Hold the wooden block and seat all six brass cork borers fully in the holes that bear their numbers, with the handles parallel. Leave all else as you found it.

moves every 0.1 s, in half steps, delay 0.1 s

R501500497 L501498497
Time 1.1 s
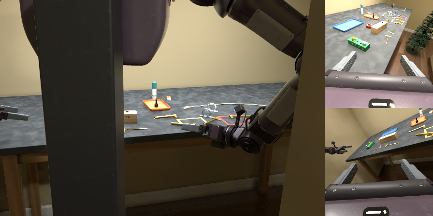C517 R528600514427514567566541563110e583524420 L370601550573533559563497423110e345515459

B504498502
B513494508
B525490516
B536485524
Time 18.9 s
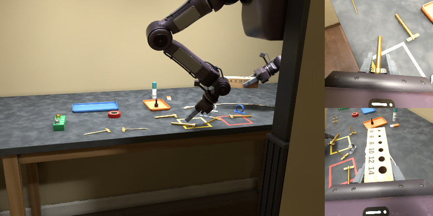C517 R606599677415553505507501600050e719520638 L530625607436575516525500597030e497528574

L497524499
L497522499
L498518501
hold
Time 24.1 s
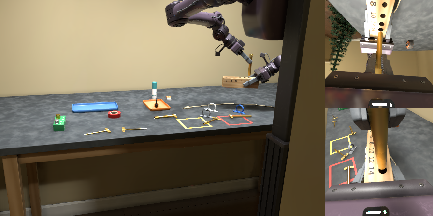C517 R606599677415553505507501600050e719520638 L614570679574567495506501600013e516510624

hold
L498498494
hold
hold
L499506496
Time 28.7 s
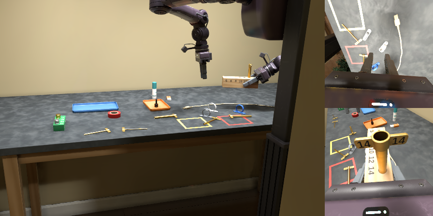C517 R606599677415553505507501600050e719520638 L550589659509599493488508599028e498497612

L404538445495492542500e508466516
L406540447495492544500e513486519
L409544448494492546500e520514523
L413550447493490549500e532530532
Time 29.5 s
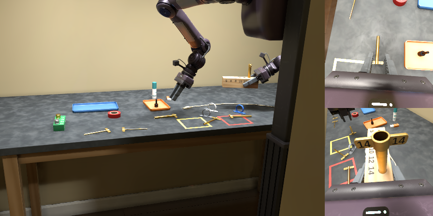C517 R606599677415553505507501600050e719520638 L512611638445581481470502595028e508499621

L487556485499498515500
L497542492
L501522496
hold
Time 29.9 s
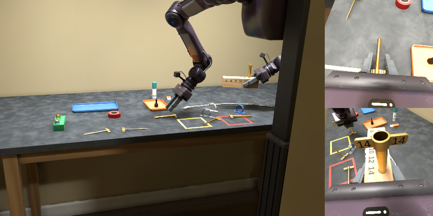C517 R606599677415553505507501600050e719520638 L509622636438575479468500595028e517510625

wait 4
L499500498
hold
L501500497
hold
hold
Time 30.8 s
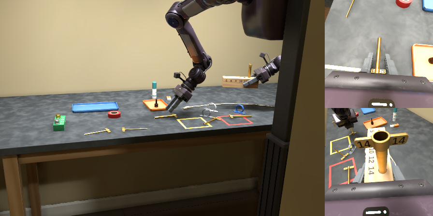C517 R606599677415553505507501600050e719520638 L509623636438576480468500595028e517511625

L501510497
L501522497
L499524498
L499522498
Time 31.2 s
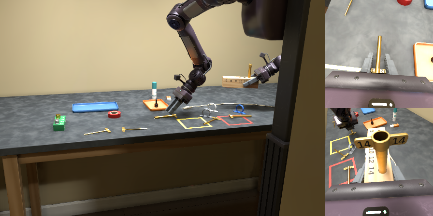C517 R606599677415553505507501600050e719520638 L509626636438575479468500595028e519513625

L499520496500500500500
L499518496
L499510498
hold
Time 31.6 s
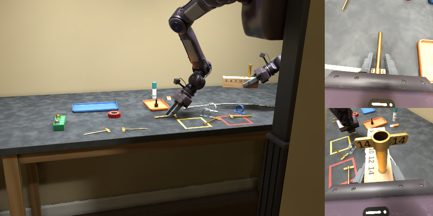C517 R606599677415553505507501600050e719520638 L509631636438575479468500595028e521516625

hold
L499498496500500500472
hold
hold
L499500498
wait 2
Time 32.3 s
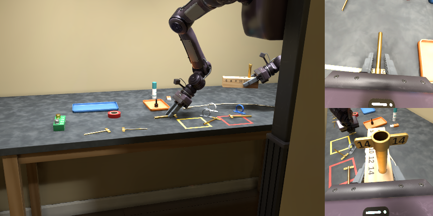C517 R606599677415553505507501600050e719520638 L509631636438575479468500595018e521517625

hold
hold
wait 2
L495476497
L489452499501500497500
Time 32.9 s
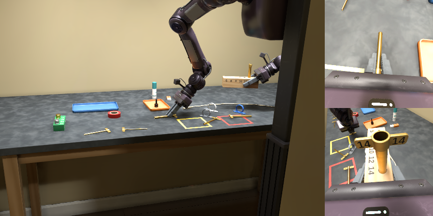C517 R606599677415553505507501600050e719520638 L509630636438575479468500595011e521517625

L480430511502502487500
L480418521502504474500e422410475
L498414532504506461500e419402459
L524416541505510452500
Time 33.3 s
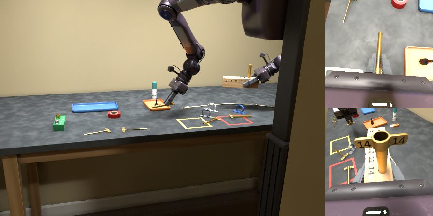C517 R606599677415553505507501600050e719520638 L506614640448584482471503596011e509503621

L545418546506510449500
L559422550507508451500
L569428551506508456500
L575434549505508458500
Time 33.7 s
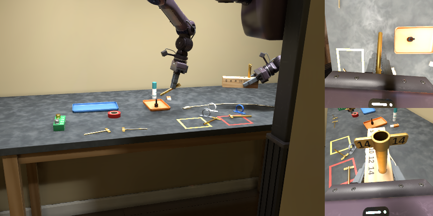C517 R606599677415553505507501600050e719520638 L516597650481598489480507598011e495487609

L581438547504508461500e498480501
L585440546504508461500e503482508
L588444544504506461500
L592448541504506463500
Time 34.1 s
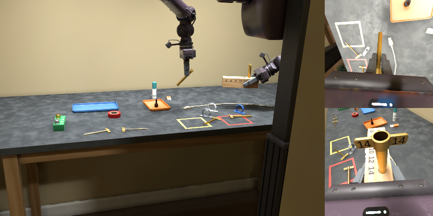C517 R606599677415553505507501600050e719520638 L534583661511599493488508599011e494482607

L595452540506508462500
L597456537506508462500
L600460534505506465500e515508527
L604464533505506465500
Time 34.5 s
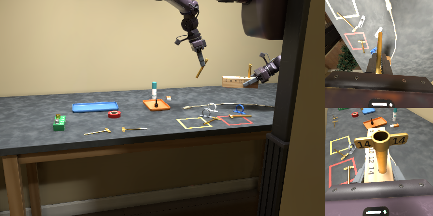C517 R606599677415553505507501600050e719520638 L555573670538592495496507600011e496483610

L605468531504506463500
L605474524504506463500
L606480520504506463500
L606486515506506466500
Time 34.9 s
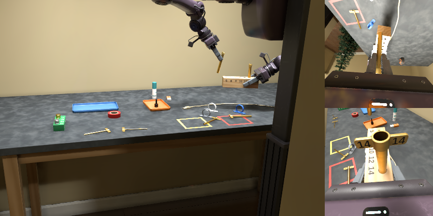C517 R606599677415553505507501600050e719520638 L579567677561579495502504600011e500488616

L600496509504504475500e533532529
L591504501503502482500
L571510498
L551514496501500497500
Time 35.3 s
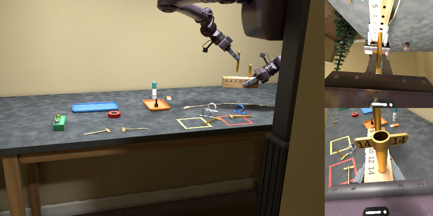C517 R606599677415553505507501600050e719520638 L600567680574567495506501600011e506495621

L537514496
L528512495
L513508496
hold
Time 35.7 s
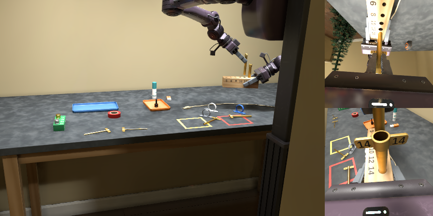C517 R606599677415553505507501600050e719520638 L609570680574567495506501600011e511499625

hold
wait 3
L496498495
hold
hold
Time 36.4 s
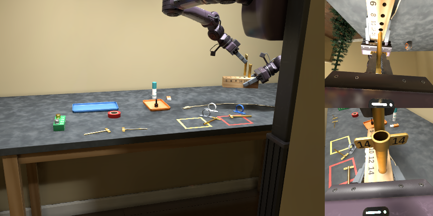C517 R606599677415553505507501600050e719520638 L608570679574567495506501600011e511499625

hold
L499506496
L501512497
L501512497
L499506498
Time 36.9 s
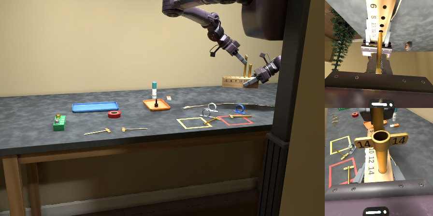C517 R606599677415553505507501600050e719520638 L608571679574567495506501600011e512500625

L497502497
L497500497
L499500496
L499502498
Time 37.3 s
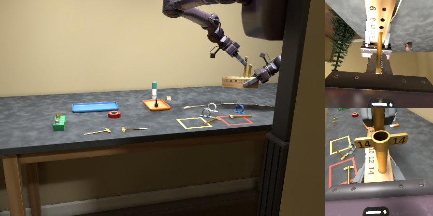C517 R606599677415553505507501600050e719520638 L608573679574567495506501600011e512501625

hold
L499500496
L498500494
L498502494
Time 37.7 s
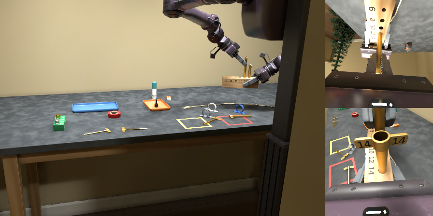C517 R606599677415553505507501600050e719520638 L608573680574567495506501600011e512501625

hold
hold
hold
L499510496
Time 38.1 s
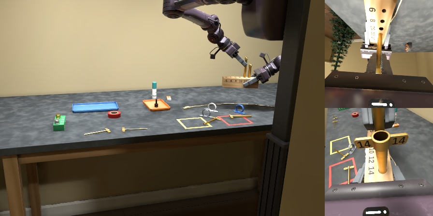C517 R606599677415553505507501600050e719520638 L608574679574567495506500600011e512501625

L499522496
L499526496
L499524496
L499520496
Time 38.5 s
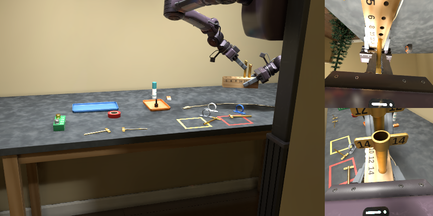C517 R606599677415553505507501600050e719520638 L608578679574567495506500600011e513503625

L499516496
L499512496
L499510496502500499515
hold
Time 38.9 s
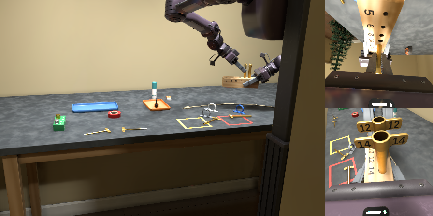C517 R606599677415553505507501600050e719520638 L609582679574567495506500600011e514505625

hold
hold
hold
hold
